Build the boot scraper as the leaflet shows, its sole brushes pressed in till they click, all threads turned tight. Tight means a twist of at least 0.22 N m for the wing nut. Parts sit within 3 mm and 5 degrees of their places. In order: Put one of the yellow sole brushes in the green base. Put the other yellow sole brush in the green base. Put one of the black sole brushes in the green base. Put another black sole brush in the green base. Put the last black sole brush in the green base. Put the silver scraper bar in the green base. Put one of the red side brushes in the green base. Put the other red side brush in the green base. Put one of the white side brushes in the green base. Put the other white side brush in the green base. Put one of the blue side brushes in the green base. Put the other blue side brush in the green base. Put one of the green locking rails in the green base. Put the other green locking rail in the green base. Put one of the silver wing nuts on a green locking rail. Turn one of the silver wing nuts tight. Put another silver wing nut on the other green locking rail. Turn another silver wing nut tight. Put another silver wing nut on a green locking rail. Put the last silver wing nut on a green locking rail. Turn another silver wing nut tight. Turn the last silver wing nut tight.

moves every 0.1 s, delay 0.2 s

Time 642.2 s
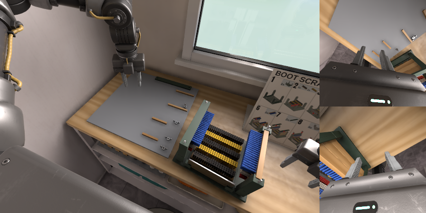C549 R608619290500600500567500426068e648524253 L474599371500600500600500506042e422509346

B500500474
R501500499500501500500 L501499500 B500500468
B500500462
L501500500 B500500455
B500500450
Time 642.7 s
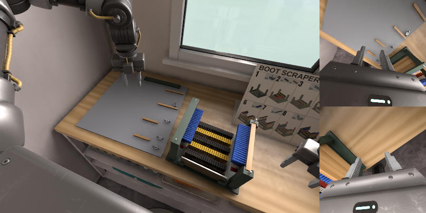C549 R609619290500600500566500425068e648524255 L474599372500600500600500506042e420509345

B500500445
R500500499 L501500500 B500500440
B500500436
B500500431
B500500426
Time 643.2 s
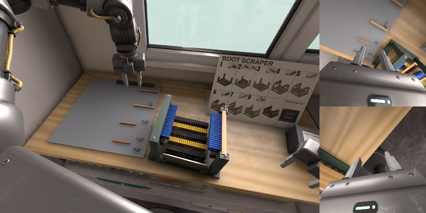C549 R608619290500600500566500425068e648524256 L475599372500600500600500506042e420509344

R501500499 L501499499 B500500424
B500500422
B500500420
B500500417
B500500416
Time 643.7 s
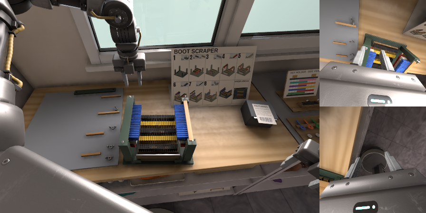C549 R609619290500600500566500425068e647525257 L475599372500600500600500506042e419509344

B500500413
B500500415
B500500414
B500500416
B500500417
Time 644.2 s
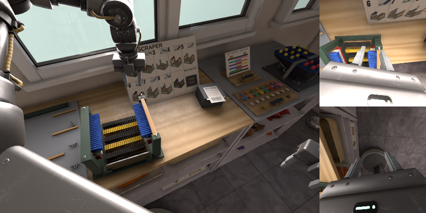C549 R609619290500600500566500425068e647525257 L475599372500600500600500506042e419509344

B500500419
B500500421
B500500424
B500500426
B500500431
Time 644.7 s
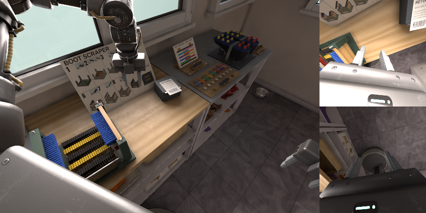C549 R609619290500600500566500425068e647525256 L475599372500600500600500506042e419509344

B500500435
B500500439
L499500500 B500500444
B500500451
B500500456
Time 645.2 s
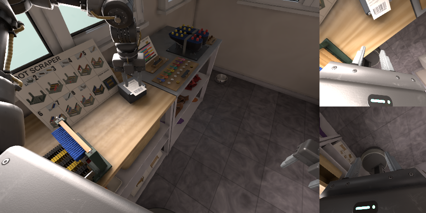C549 R609619290500600500566500425068e648525255 L475599372500600500600500506042e420509345

B500500462
R499499501 L499500500 B500500468
L498500500 B500500474
B500500481
R499500500 B500500487
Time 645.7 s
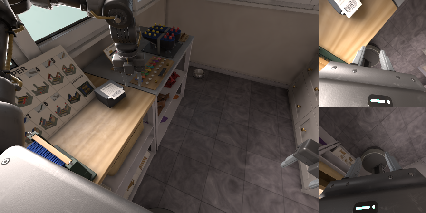C549 R608619290500600500566500425068e648525254 L475599372500600500600500506042e421509345

hold
L499500500 B495500499
B482500500
R499499499 B467500500
B454500500
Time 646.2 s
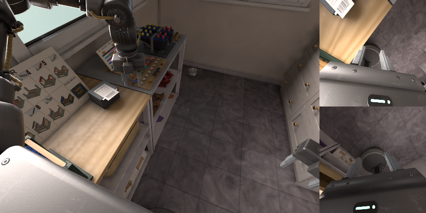C549 R608620290500600500566500425068e648524252 L474600371500600500600500506042e422509346

B447500500
B443500500
B447500500
B455500500
B468500500
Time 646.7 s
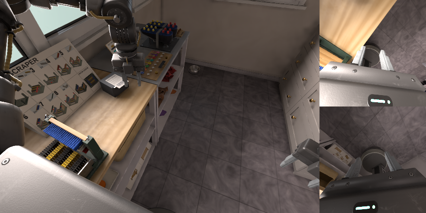C549 R609619291500600500566500425068e650525256 L475599372500600501600500506042e424509350

B483500500
B495500503
B501500511
B501500522
R498500501 L498500500 B500500533
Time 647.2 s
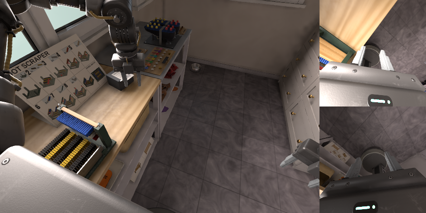C549 R608619290500600500566500425068e648524253 L474599372500600501600500506042e423509347

B500500544
L497499498 B500500553
R499500501500499500500 B500500561
L499501501 B500500566
R500500501 B500500572
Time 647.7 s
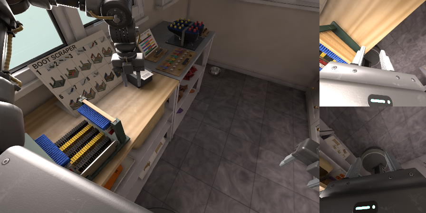C549 R608619291500600500566500425068e649525250 L474599372500600500600500506042e425509348

B500500577
B500500579
B500500580
B500500578
B500500578
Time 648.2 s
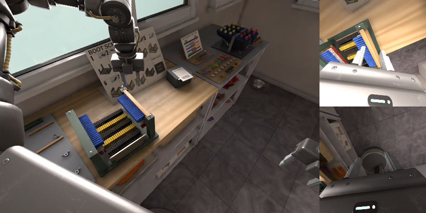C549 R608619291500600500567500426068e649525249 L474599372500600500600500506042e425509348

B500500573
B500500568
B500500561
B500500552
R501500499 B500500543
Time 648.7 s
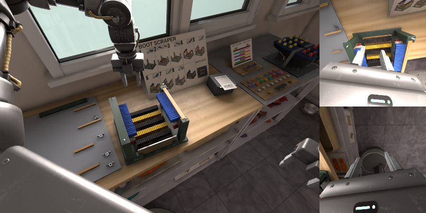C549 R608619291500600500567500426068e649525249 L474599372500600500600500506042e425509348

L502499499 B500500535
R501500499 B500500524
R501500499 L501500500 B500500512
L502500500
hold
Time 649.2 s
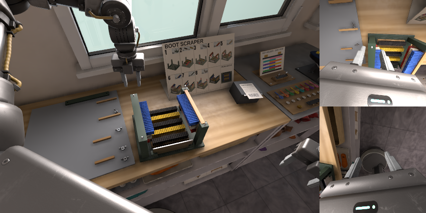C549 R608619291500600500567500426068e649524252 L474599371500600500600500506042e423509346

R501500499
hold
hold
hold
hold
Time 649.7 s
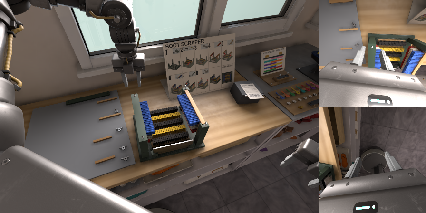C549 R608619290500600500567500426068e648525253 L474599372500600500600500506042e422509346

hold
R500495500 L490500495500499500506
R500489500 L478500489500497500500
R499478499 L461499481500495500500
R498468499 L448499476500493500500
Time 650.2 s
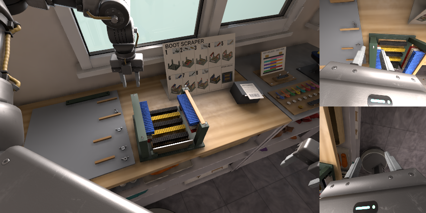C549 R608618290500600500567500426068e648524252 L471599370500600500600500507043e420509345

R498464500 L440501479500491500500
R500466500 L437503485500489500500e444513473
R500475500e495480492 L437505495500487500500e447517472
R501485500e495483495 L438507503500485499500e453521472
R501493500 L439509514500483499500
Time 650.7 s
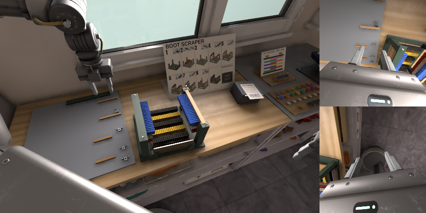C549 R609602290500600501567500426068e648515248 L444600361500600501597500523048e394513335

L441511523500480498500
L444515529500476496500
R500500501 L448519532501472495500
L451523534500467493500
R500500500 L455527535500461490500
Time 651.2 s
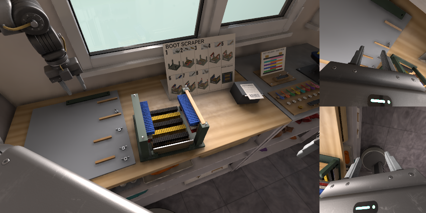C549 R608600290500600500567500426068e646511246 L413606370506600501583494556048e374526322

L462532535498456488500e497525502
L468536535496452485500e502524507
L474538533494450483500
L478537530492452483500
L484535523492461485500
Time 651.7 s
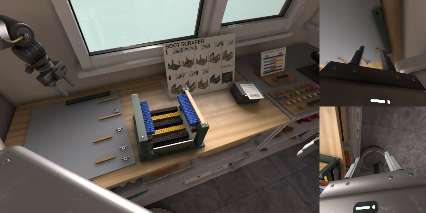C549 R608599290500600500567500426068e646511246 L392622387525597507518488598048e371538322

L489532516494471489500
L495520509497485494500
hold
hold
hold
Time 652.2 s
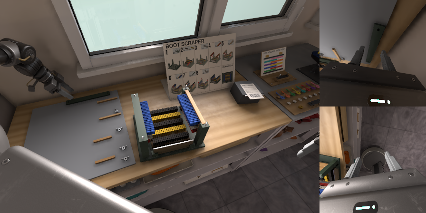C549 R608599290500600500567500426068e646511246 L386637396538591513466501594048e377549328

L500500500
hold
L500501501
R500500501 L500501501
L500500501500499500500
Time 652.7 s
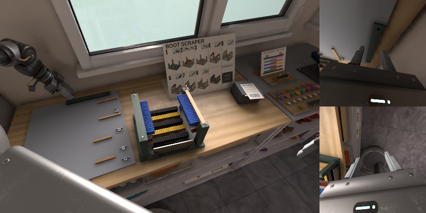C549 R608599290500600500567500426068e646511246 L386637396538591514466500594048e377549328

R500500500 L500500500
hold
hold
L501502501
L503506501500501500500
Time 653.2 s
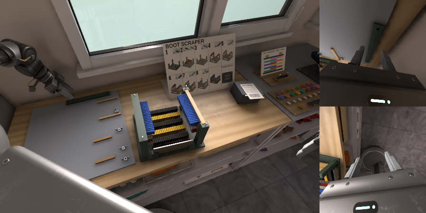C549 R608599290500600500567500426068e646511247 L386637396538591514465500594048e377549328

L506512502
L508517503
L509521504
L510522504
L507517502
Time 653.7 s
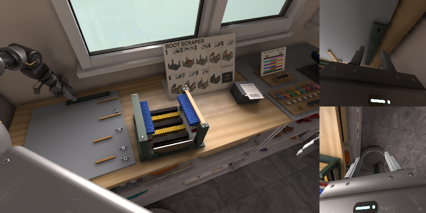C549 R608599290500600500567500426068e646511247 L388643397538591513466501594048e378552330

L504510502
L502504501
hold
hold
L499500500500500500460
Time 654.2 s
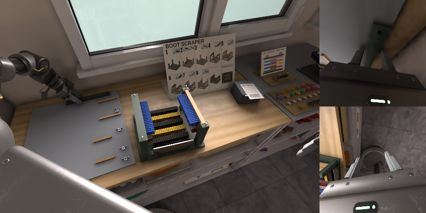C549 R608599290500600500567500426068e646511246 L391650399538591514466500594048e381556332

L499500500500500500460
L500500500500500500460
hold
hold
L500500499500500500460
hold
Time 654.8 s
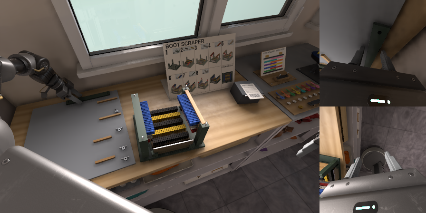C549 R608599290500600500567500426068e646511247 L391650399538591514466500594040e381556332

hold
L500500500
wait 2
L501484499
L503468497
L512455489498501501500
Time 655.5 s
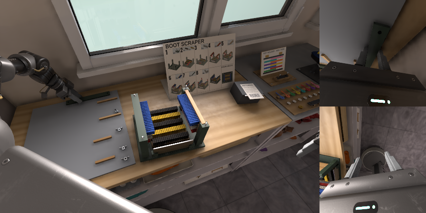C549 R608599290500600500567500426068e646511247 L391649398538591513466501594029e381556332

L521449480496501502500
L529446474495501502500
L532447471494501502500
L533447470493501502500
L533447470493501502500
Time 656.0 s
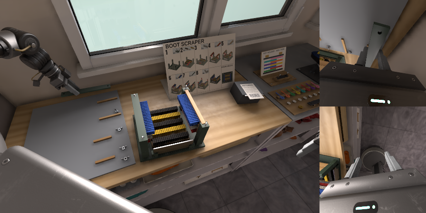C549 R608599291500600500567500426068e646511247 L400625390535593509466504594029e373545325

L533447469493501502500e501476497
L533448469493501502500e504468499
L534446469493501503500e507460499
L534449468493501503500e511454499
L537453466492501503500e515454499
